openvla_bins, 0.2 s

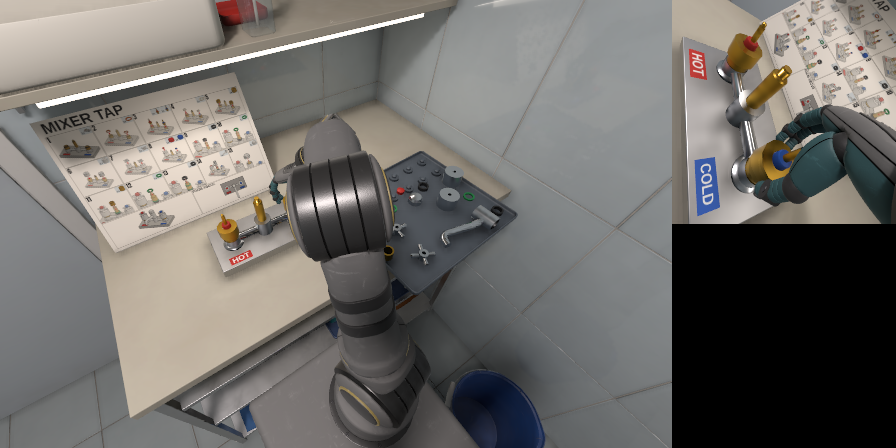R -106 -55 713, 1 65 76, -95 -23 21, 47, tips 12 9 104, 20 69 105, 6 69 105. Base. Head -34 50. Camera 591, 0 -64 -76

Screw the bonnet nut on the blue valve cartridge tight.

128 128 128 127 82 75 148 128 128 128 128 128 128 128 128 128 128 128 128 128 128
